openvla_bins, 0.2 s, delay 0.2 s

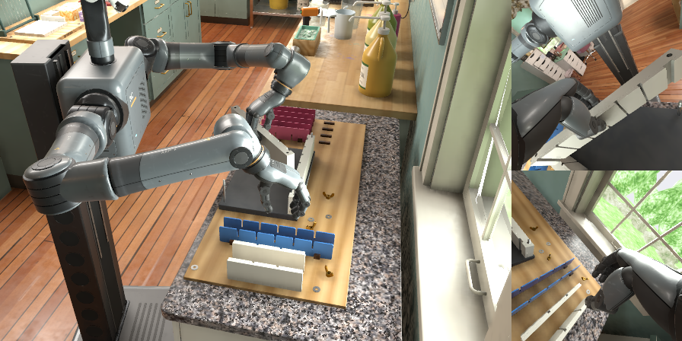R 58 79 1087, -1 83 55, 100 -4 7, 39, tips 17 19 124, 26 74 125, 6 74 124, -15 74 121. L 12 -116 1477, 1 84 55, 89 -25 37, 18, tips 17 -30 123, 25 -63 125, 6 -64 125, -14 -63 122. Base. Camera 874, 0 -84 -55

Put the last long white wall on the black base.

128 128 128 128 128 128 102 128 128 128 128 128 128 128 128 128 128 128 128 109 132 123 129 168 154 8 128 128 128 128 128 128 128 128 128 128 128 128 128 128 128
